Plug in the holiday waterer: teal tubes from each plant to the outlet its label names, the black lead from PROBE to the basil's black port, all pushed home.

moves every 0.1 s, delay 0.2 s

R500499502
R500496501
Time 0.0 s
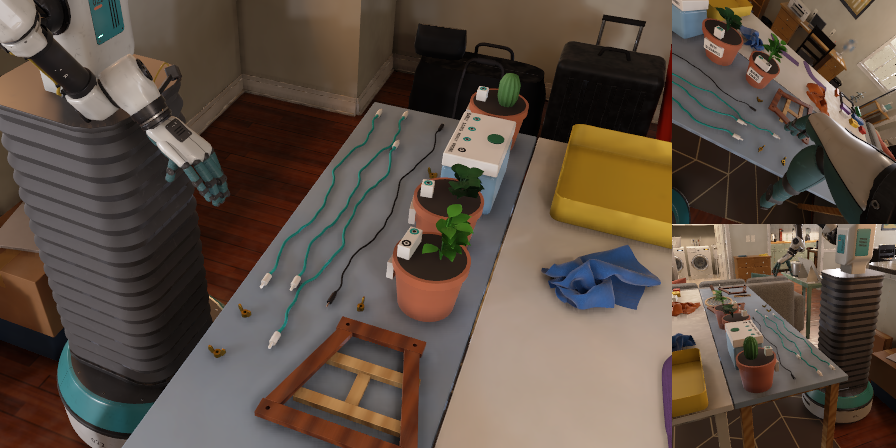C539 R439692515500600500591500458096t515488623i521606624m504606625r487607622l472604602e373585491

R500489501e496493498
R500481502e499484499
R501478502e500480499
R500485502e500487497
R500494501
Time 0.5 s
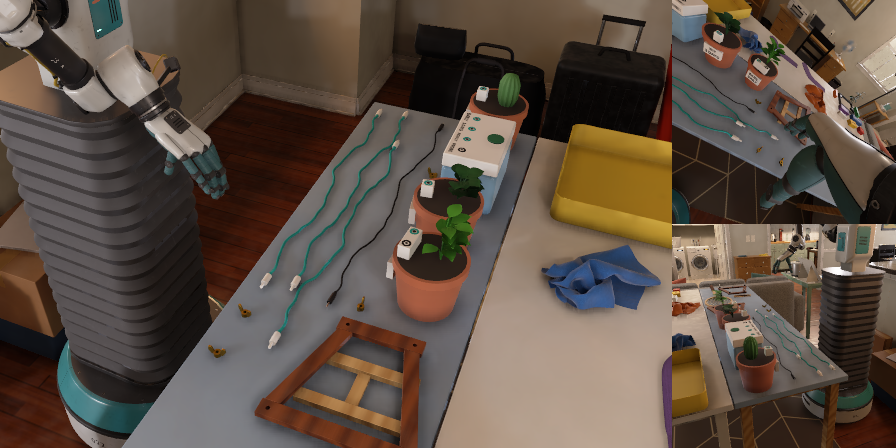C539 R439686515500600500591500458096t515488623i521606624m504606625r487607622l472604602e373578492

hold
hold
hold
hold
hold
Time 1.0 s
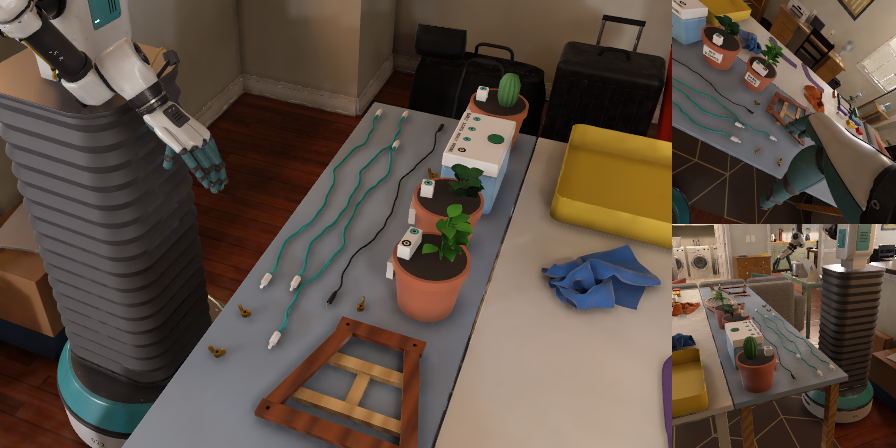C539 R439685514500600500591500458096t515488623i521606624m504606625r487607622l472604602e373577491

Rm500499500
Ri498500500m500485500r500492501l500499501
Ri496500500m500453485r500462496l502480507
Ri495500500m501445465r502437471l505448498
Rm502459453r502447450l507438471
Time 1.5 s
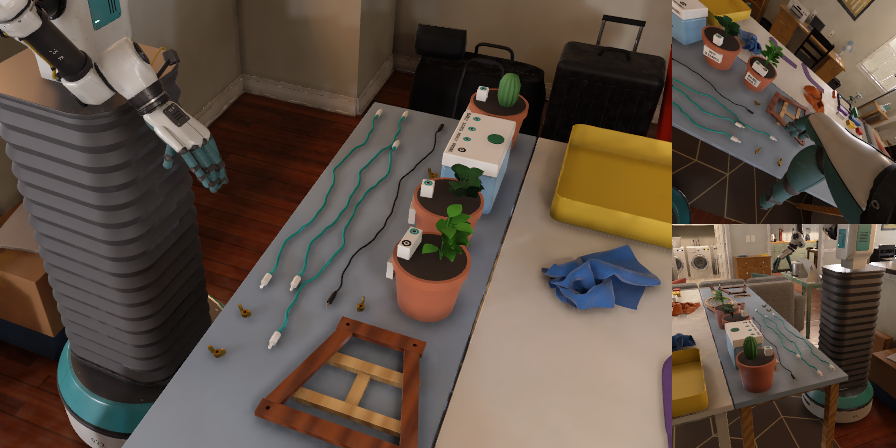C539 R439685514500600500591500458092t515488623i519606624m504585623r487592623l472599605e373577491

Ri498500500m502483465r502475452l505460452
Rl502487464
Rm501499495l500500483
hold
Rm500500499r501500498l500501497
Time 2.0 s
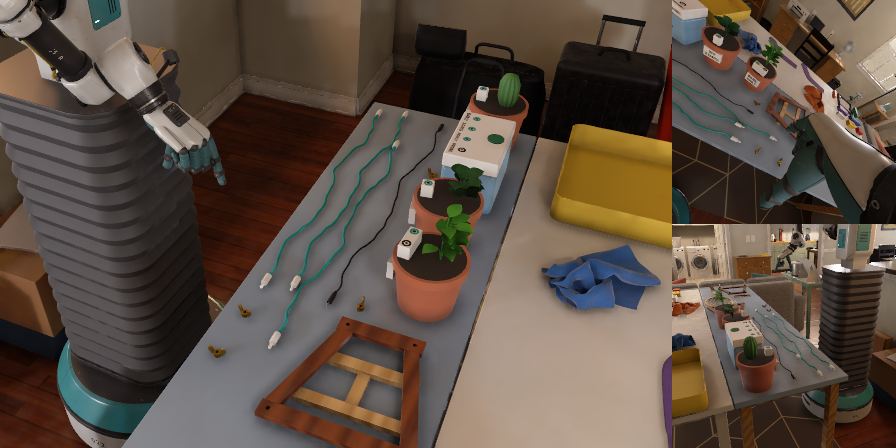C539 R439685514500600500591500458072t515488623i515605624m506544575r490540568l478538563e373577491

R501497500
R502496498498499499500r500500499
R504494495497499498500
R505492491497499497500l501500500
R506490487496498497500
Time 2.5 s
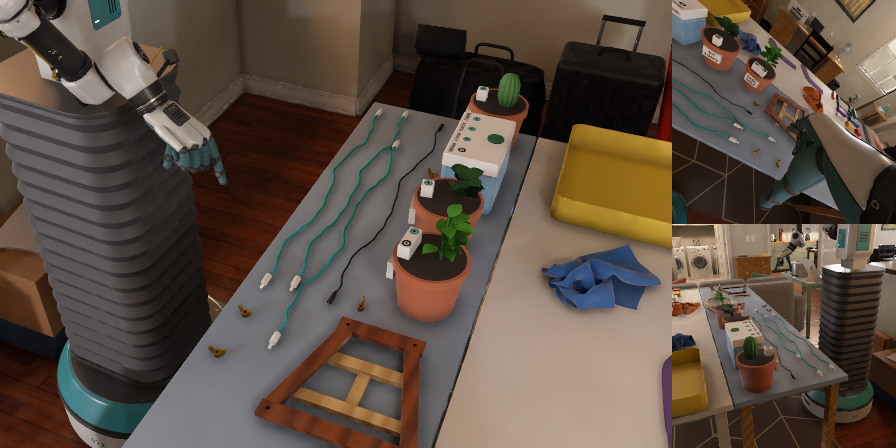C539 R440684513501600499591499459072t515488623i515606624m506544574r490540566l478539560e372577491

R506489485495498497500
R506487482493498496500
R507485479492498495500
R507484475492497495500
R506483472491498496500
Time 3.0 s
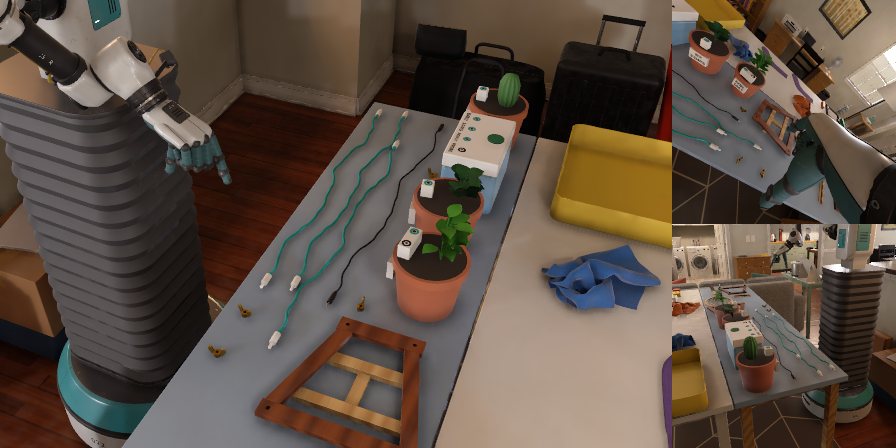C539 R443679505507599490592489462072t515488623i515606624m506544574r490540566l479539560e365580488

R504481469489498496500
R503481467488498496500
R501481465488499496500
R499482463488500497500
R496483462487500498500
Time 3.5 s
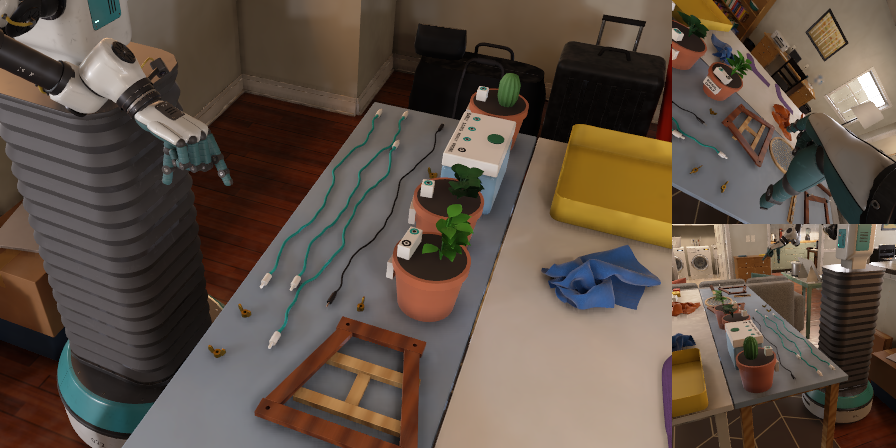C539 R445669485516594470592475470072t515488623i515606624m506544574r490540566l479539560e348590482

R494484460487500498500
R491485459486501499500
R488488459486502501500
R486491459487503502500
R485495459487503503500
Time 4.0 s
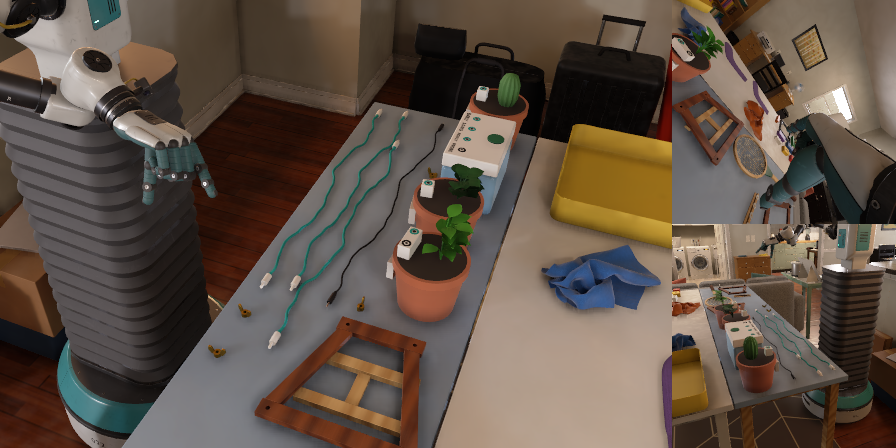C539 R441661463517585449591467475072t515488623i515606624m506544574r490540566l479539560e333609479

R483498459487503505500
R480501458486504507500
R478504457486506509500
R476508457487507511500
R474511457487507513500e500554512
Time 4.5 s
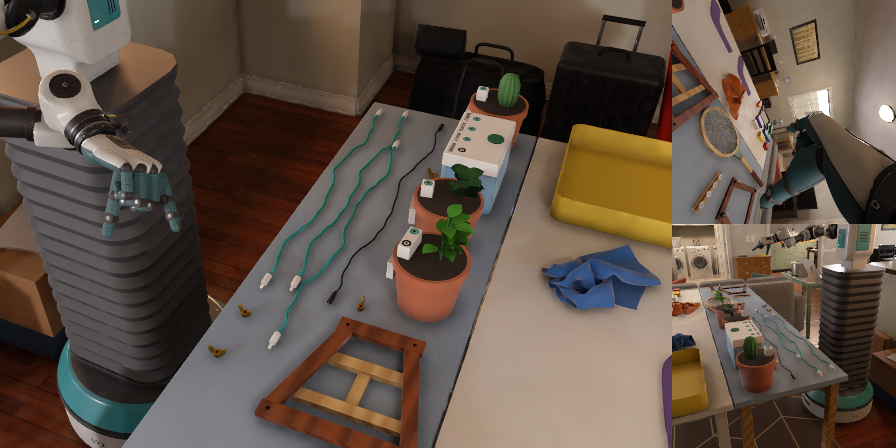C539 R431661440505572431593470476072t515488623i515606624m506544574r490540566l479539560e325633481

R473516460489507515500e504559515
R472520463490507517500
R472523467492507520500
R473527472494507521500
R476530479496506521500
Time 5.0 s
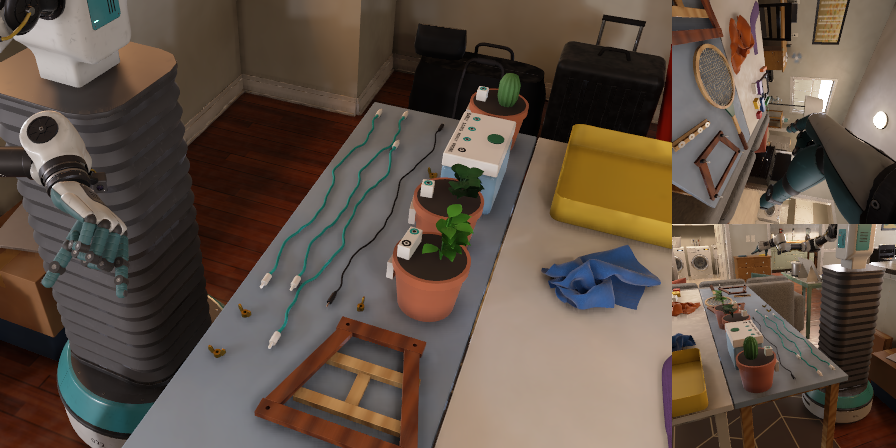C539 R415670418477556420594492468072t515488623i515606624m506544574r490540566l479539560e328658487

R478532485498504523500
R482533490500503523500
R487534495502501522500
R491534500504500521500
R494533504505499521500
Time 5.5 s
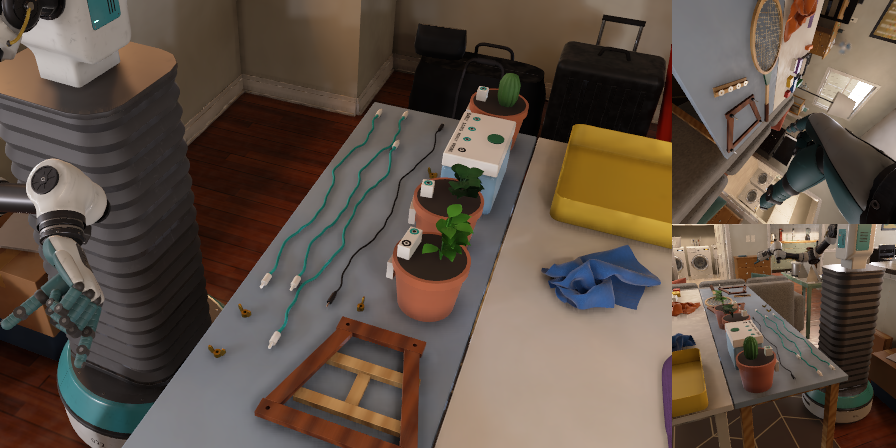C539 R403687410453541422588528462072t515488623i515606624m506544574r490540566l479539560e339676496

R497532507506498520500
R501531509507496519500
R504527511507495517500
R505525513507495516500
R506522513507495514500
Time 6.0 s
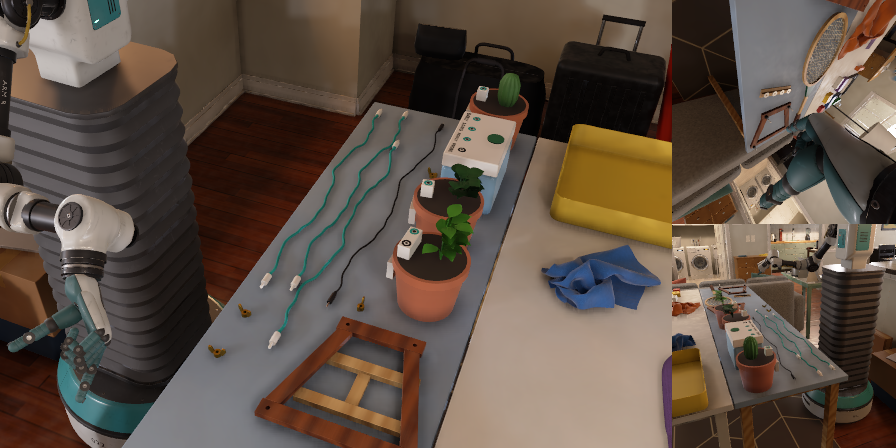C539 R401702413444532423575558469072t515488623i515606624m506544574r490540566l479539560e349685502

R507519512507495512500
R507516512506495511500
R507513511505496509500
R506510510504496507500
R505507508503497505500
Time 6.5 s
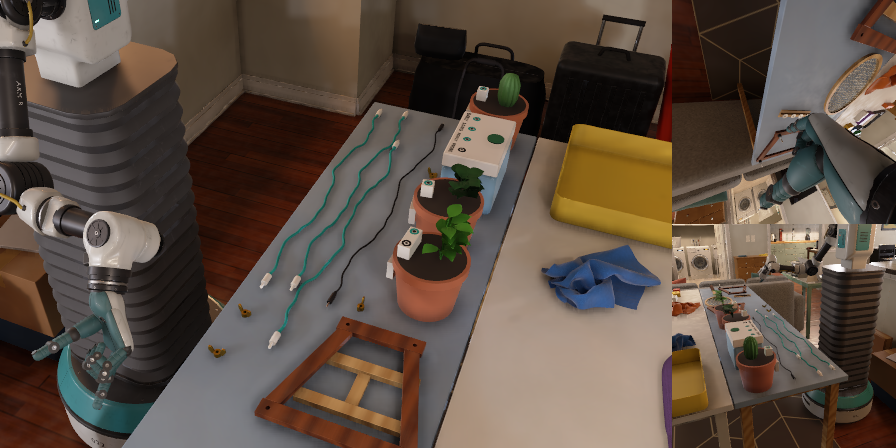C539 R405714419444528422561578485072t515488623i515606624m506544574r490540566l479539560e361691510

R504505506503498504500
R502502504
R501499502500499501500
hold
R500498502500500500500
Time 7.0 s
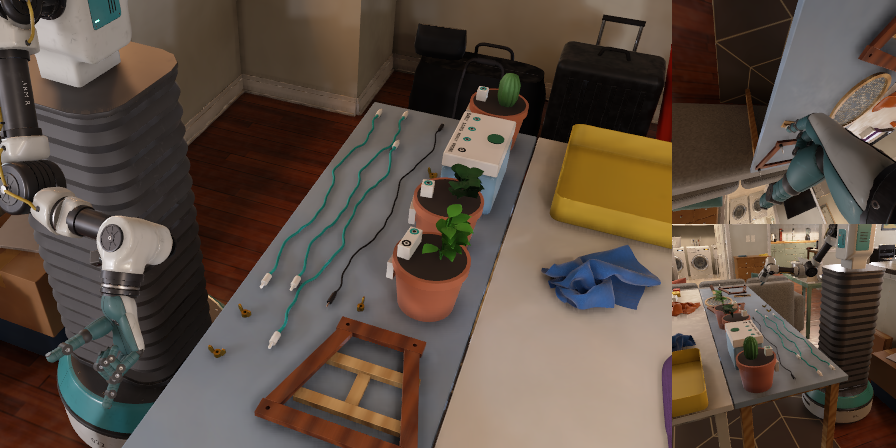C539 R407717421445527421556582490072t515488623i515606624m506544574r490540566l479539560e364692511

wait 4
R499497502
R499496502
hold
hold
R495502507505500501500t500502501i500498501
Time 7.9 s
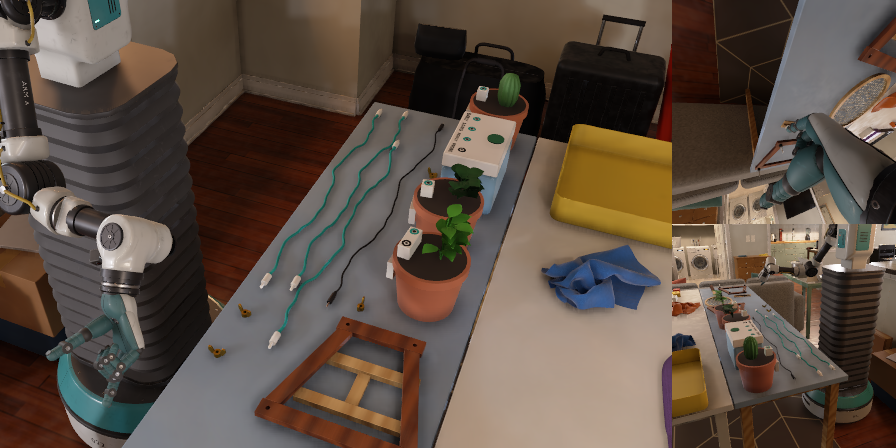C539 R407716422446528421556582490072t515488623i515606624m506544574r490540566l479539560e364692511

R489506513510500502500t500512501i500489501
R483509520514498503500i500488501
R481510525516497504500t500513501i500488498
R480511528517495505500i500488489
R480511530517494506500t500503498i500486483
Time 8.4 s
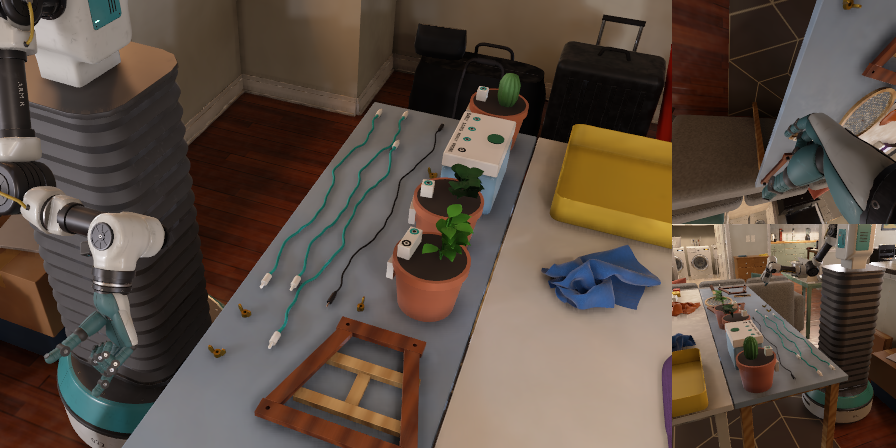C539 R401721429446539425553585507052t515501626i515592625m506544574r490540566l479539560e357692510

R480510531517492506500t500506493i501489486
R481510532516491506500t500510485i501490493
R480509533515490506500t500510483i501490498
R480509534514489506500t501510488i501494499
R479509535514488506500t501510495i500496500
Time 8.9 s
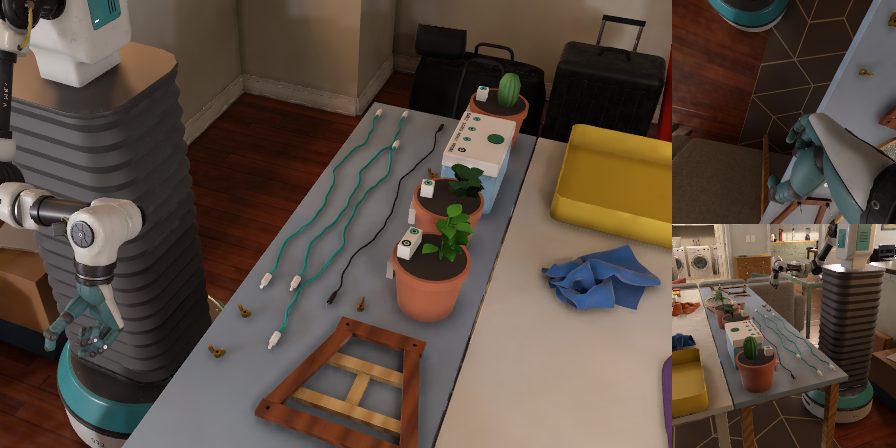C539 R392727443451553431542584535031t516512615i516574608m506544574r490540566l479539560e346691510

R479510536514487506500i500499500
R479510537513487506500t500505499i501491498m500500499r500500499l500500499
R478509538512487505500t500499500i500499500m499500500r501500500
R478509540512486504500t501502500m500500501r500500501
R477509542513486504500t501506498i501496498m500500499r500500499
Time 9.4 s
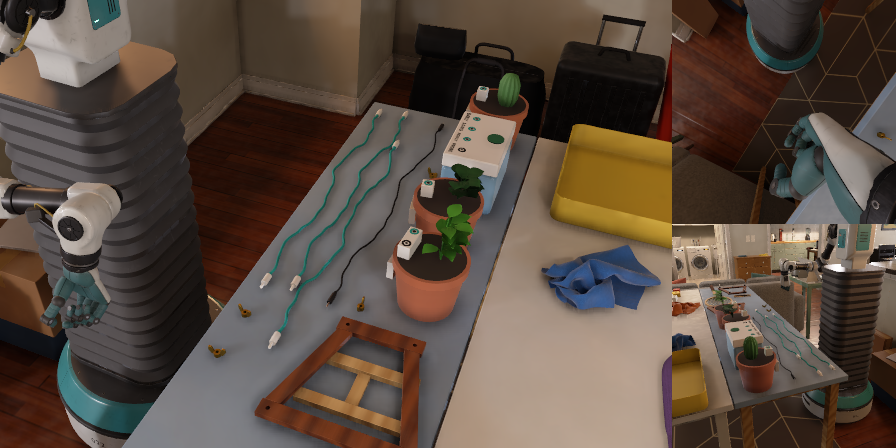C539 R380733464462565435520575563015t516524606i518564607m506544574r490540566l479539559e327686511

R479508538511488503500t502516494i503486493m500500497r500500497l500500498
R482506534510490502500t500501500i500502500m500500501r500501500l500500501
R488504526507493501500m500500502r500500501
R492502519505495501500i498510504m500500502
R496501511
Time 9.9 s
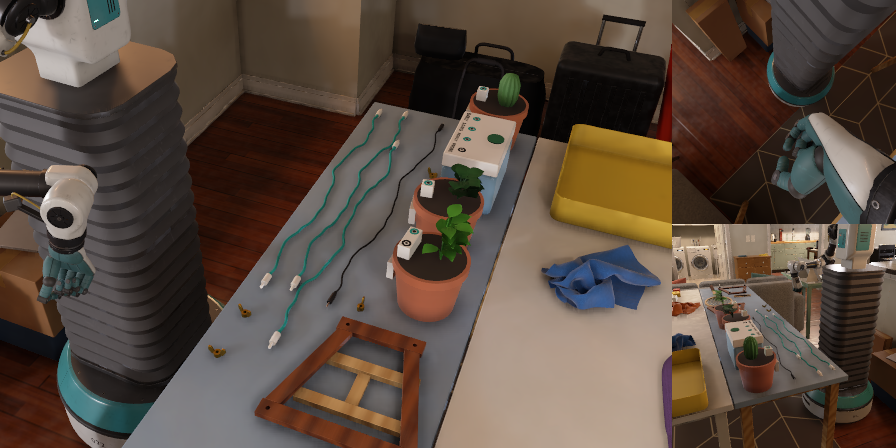C539 R370738482472575440502562578009t518530605i518564606m506543574r490540565l478539559e313679513

hold
R502499501501500500500
hold
hold
hold
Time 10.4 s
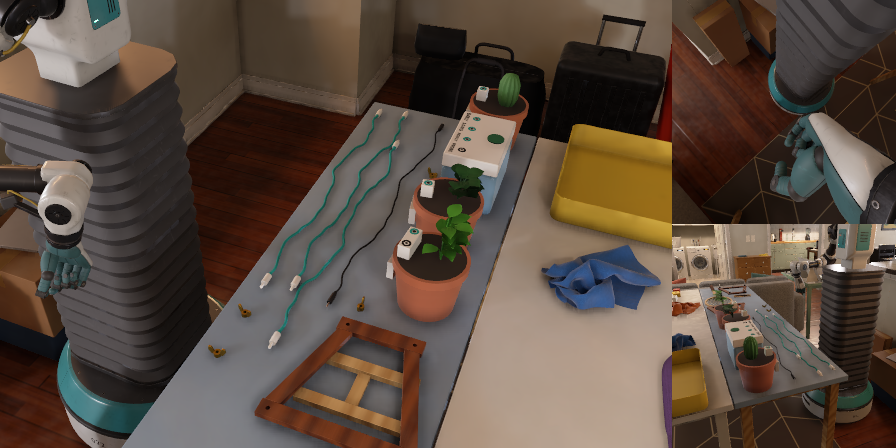C539 R369738485473577442500560580014t517527606i517568607m506543574r490540566l478539560e311678513

hold
hold
R503500499
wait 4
B501500505
B503500513
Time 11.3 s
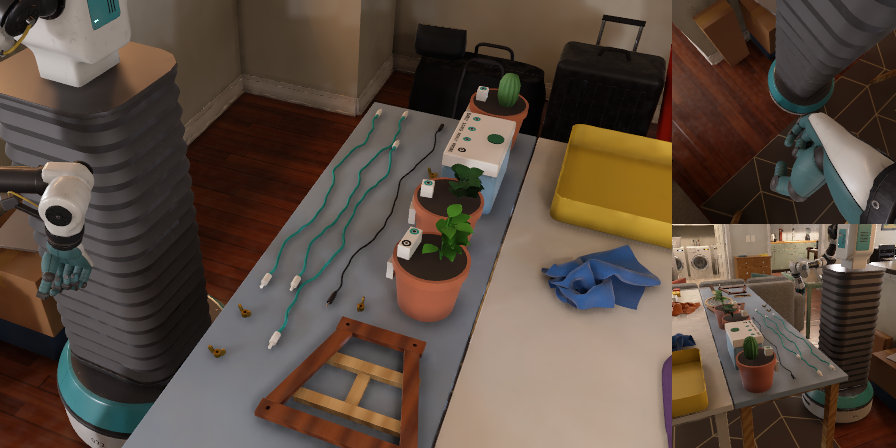C539 R370739484473577442500560580014t517527606i517568607m506543574r490540566l478539560e312679513

B505500522
B508501531
B510501539
B511501548
B513501556
